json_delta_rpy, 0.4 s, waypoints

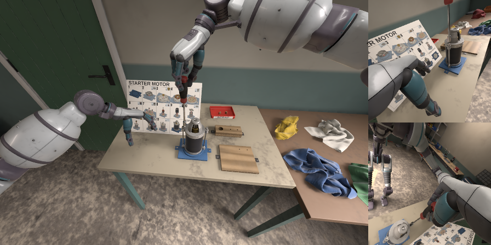R 639 43 382, -4 5 -100, -64 77 7, 9, tips 15 38 151, 24 79 155, 9 56 79. L 619 245 125, -18 -25 -95, -81 58 0, 111, tips 21 8 153, 34 -123 155, 9 -124 154. Base. Camera 207 8 609, 72 7 -69, 9 -100 0

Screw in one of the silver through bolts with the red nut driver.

{"right": {"position": {"x": -0.4, "y": -1.6, "z": -9.4}, "rotation": {"roll": 1.5, "pitch": -0.3, "yaw": 0.0}, "grip": 0.00, "thumb": {"thumb_x": 10.8, "thumb_y": 39.9, "thumb_z": -16.9}, "index": {"index_x": 7.0, "index_y": -41.0, "index_z": -19.6}, "middle": {"middle_x": 0.0, "middle_y": 0.0, "middle_z": -0.1}}, "left": {"position": {"x": -0.3, "y": -0.4, "z": 0.6}, "thumb": {"thumb_x": -0.2, "thumb_y": -0.5, "thumb_z": 0.4}, "index": {"index_x": -0.2, "index_y": -0.2, "index_z": 0.0}, "middle": {"middle_x": 0.1, "middle_y": 0.2, "middle_z": 0.0}}, "base": {"forward": -0.1, "left": 0.0, "turn_left": 0.0}}
